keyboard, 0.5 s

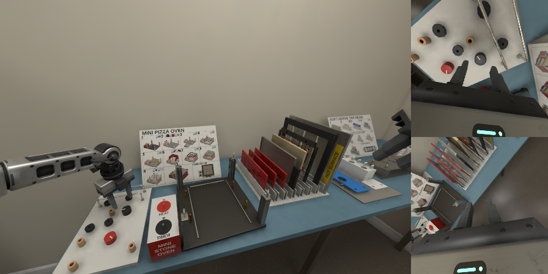R 395 156 247, 2 90 44, 89 19 -41, 30. L -325 438 393, 0 100 0, 50 0 87, 50. Base. Head 2 23. Camera 1374, 0 40 92, 100 0 0

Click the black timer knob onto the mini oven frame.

L> d2 f15 w1 q12
